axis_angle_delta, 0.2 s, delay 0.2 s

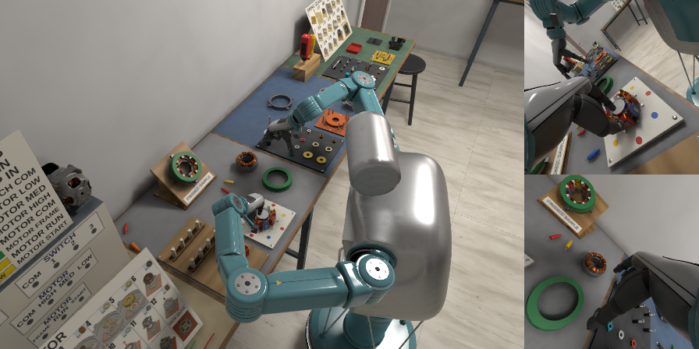R 468 -299 124, 0 0 -100, 97 -26 0, 72, tips 16 -12 123, 15 106 124, 6 43 74. L 467 4 66, -3 -14 -99, 24 96 -14, 13, tips 15 -27 124, 15 -67 126, 7 -42 71. Base. Camera 245 750 1062, 18 -68 -71, -97 -26 0

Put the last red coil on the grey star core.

right position: 0.0 0.0 0.0; thumb: 0.0 0.1 0.0; index: 0.0 0.1 0.0; middle: 0.0 0.0 0.0
left position: 0.5 7.5 1.6; rotation: 0.35 -0.13 -0.93 15.0; gripper: 1.3; thumb: 0.0 0.0 0.0; index: 0.0 0.0 0.0; middle: -0.1 -0.1 0.2
base: 0.0 0.0 0.0
